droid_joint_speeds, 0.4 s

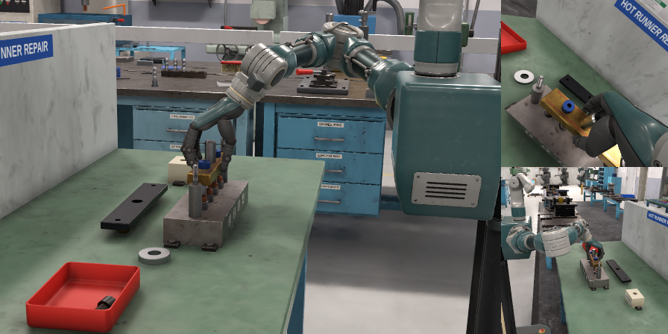R joints 119 60 -110 132 72 -64 69, 461 -115 118, -2 7 -100, 98 18 0, 38, tips 16 20 124, 22 74 125, 3 72 125, -12 69 122, -28 70 109. Torso joints 574. Base. Camera 172 1201 450, 15 -96 -24, -99 -16 2

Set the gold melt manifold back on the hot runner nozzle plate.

[-0.09, 0.00, -0.03, 0.02, -0.13, 0.04, 0.06, 0.76, 0.000, 0.000, 0.000, 0.000, 0.000, 0.000, 0.000, 0.000, 0.000, 0.000, 0.000, 0.000, 0.000, 0.000, 0.000, 0.000, 0.000, 0.000, 0.000]
